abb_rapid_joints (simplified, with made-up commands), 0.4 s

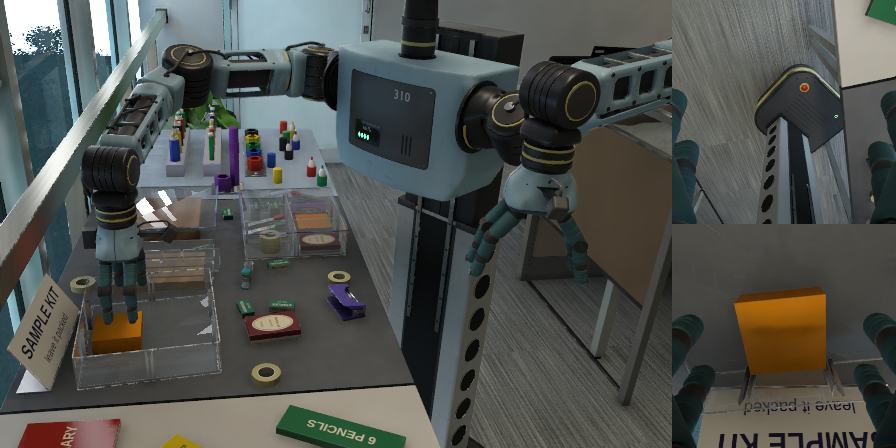R joints 95 21 -112 65 103 -74 -13, 578 -135 886, 0 0 -100, 58 82 0, 95, tips 19 -56 131, 19 56 131, -19 56 131, -19 -56 131. L joints 45 130 -33 135 -58 83 -30, 273 390 1063, 0 0 -100, 67 -74 0, 112, tips 19 66 131, 19 -66 131, -19 -66 131, -19 66 131. Torso joints 683. Base. Camera 964 740 1451, -64 -65 -42, -73 69 4
T_ROB_R: MoveAbsJ [95.4,20.7,-112.2,64.8,103.4,-73.8,-13.4], v10, fine, tool0;
T_ROB_R: g_MoveTo 95.5;
T_ROB_R: Set_thumb [18.6,-56.1,131.2];
T_ROB_R: Set_index [18.6,55.6,131.2];
T_ROB_R: Set_middle [-18.6,55.6,131.4];
T_ROB_R: Set_ring [-18.6,-55.5,131.3];
T_ROB_L: MoveAbsJ [45.0,129.8,-33.2,134.9,-57.9,83.2,-30.5], v10, fine, tool0;
T_ROB_L: g_MoveTo 111.7;
T_ROB_L: Set_thumb [18.6,66.1,131.0];
T_ROB_L: Set_index [18.6,-66.1,131.0];
T_ROB_L: Set_middle [-18.6,-66.1,131.0];
T_ROB_L: Set_ring [-18.6,66.1,131.0];
Set_torso [682.6];
Set_base [0.0,0.0,0.0];

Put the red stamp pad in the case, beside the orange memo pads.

T_ROB_R: MoveAbsJ [100.8,22.8,-115.0,86.2,102.1,-70.1,34.9], v300, fine, tool0;
T_ROB_R: g_MoveTo 95.9;
T_ROB_R: Set_thumb [18.6,-56.4,131.2];
T_ROB_R: Set_index [18.6,56.1,131.1];
T_ROB_R: Set_middle [-18.6,56.1,131.3];
T_ROB_R: Set_ring [-18.6,-56.0,131.2];
T_ROB_L: MoveAbsJ [45.0,129.8,-33.3,134.9,-58.0,83.1,-30.5], v10, fine, tool0;
Set_base [-0.1,0.1,0.0];
